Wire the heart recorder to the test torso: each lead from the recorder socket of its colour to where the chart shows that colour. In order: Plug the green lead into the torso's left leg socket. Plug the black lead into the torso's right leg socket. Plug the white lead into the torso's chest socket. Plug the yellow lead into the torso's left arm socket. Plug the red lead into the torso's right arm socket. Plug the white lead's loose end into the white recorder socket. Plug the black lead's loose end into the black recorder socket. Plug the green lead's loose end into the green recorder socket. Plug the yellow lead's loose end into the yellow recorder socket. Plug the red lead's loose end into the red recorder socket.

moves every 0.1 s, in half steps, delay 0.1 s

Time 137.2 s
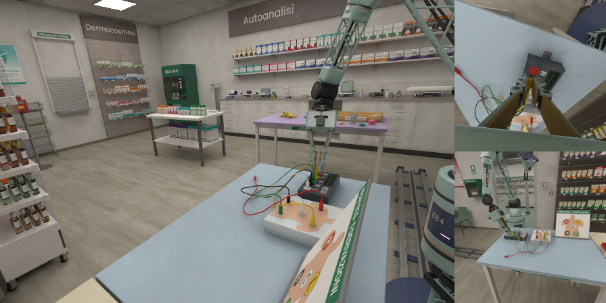C518 R591595471481590461589499455010e647411474

hold
R500500500
R500498502500500500504
R505478512
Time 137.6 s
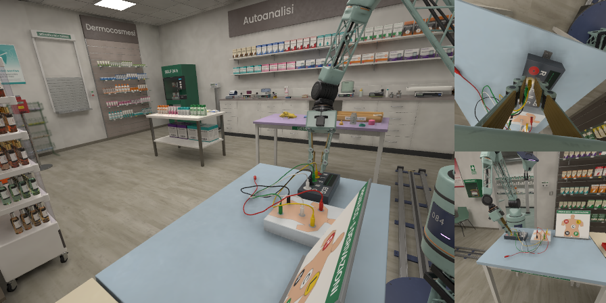C518 R591595471481590460589499455025e647412474

R508456523504498498500
R504450540515494492500
R493462549527490487500
R473476551535488484500
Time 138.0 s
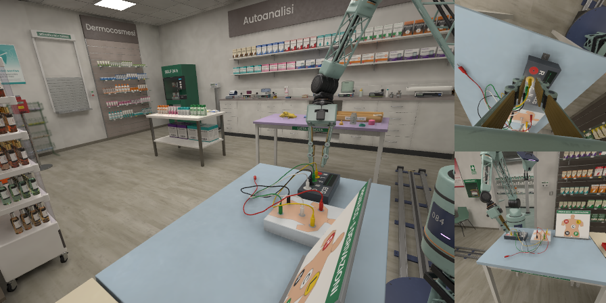C518 R593588476483592464590499456029e652407470

R456484545539488486500
R435490531541488486500
R424490520541488486500
R415492511539488484500
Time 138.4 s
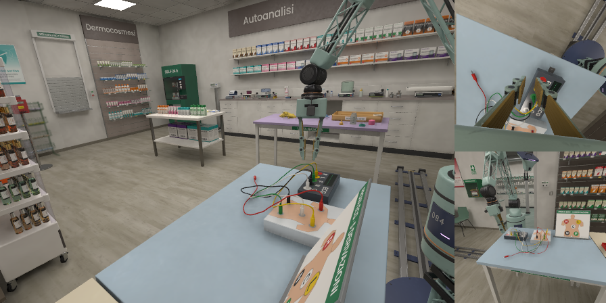C518 R585584485495599486593500464029e650405460

R414496505539490484500
R414498503541490486500
R416498500541490490500
R417500498541490492500
